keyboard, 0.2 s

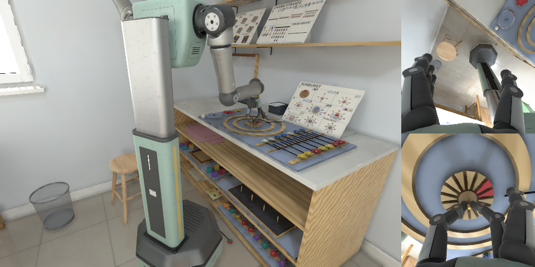R 350 454 1338, 6 100 5, 99 -7 10, 0, tips 0 -8 145, 23 78 145, 0 9 146, -23 89 140. L -219 -12 1557, 0 100 0, 84 0 -54, 126, tips 0 76 145, 23 -74 147, 0 -74 147, -23 -74 147. Base. Camera 1308, -1 38 92, 100 2 0

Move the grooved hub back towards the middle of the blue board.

R> thumb 0 -10 4 middle 0 13 6
